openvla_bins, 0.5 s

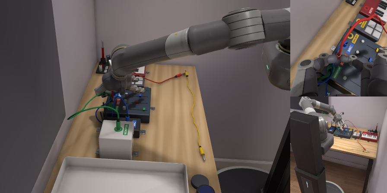R -138 -15 1274, -24 40 88, 90 -23 36, 6, tips 0 -16 158, 30 121 160, 0 14 160, -30 127 155. Base. Camera 1564, 4 -84 -54

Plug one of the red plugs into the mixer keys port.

131 139 132 94 131 121 0 128 128 128 128 128 128 128 128 128 128 128 128 128 128 128
